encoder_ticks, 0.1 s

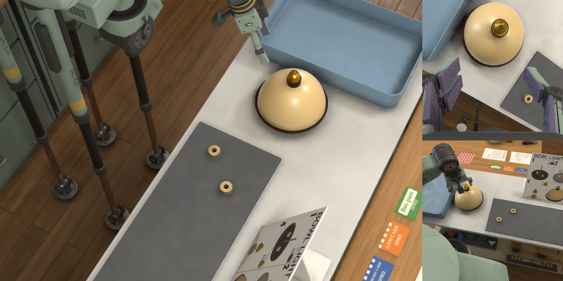R joints -85 109 51 127 68 99 95, 576 88 1068, 32 8 -95, 54 -84 11, 84. Torso joints 621. Camera 1048 -917 2452, -28 44 -86, 87 49 -4
1080,3287,2624,3493,2818,3174,3134,84,621

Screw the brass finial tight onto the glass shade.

done
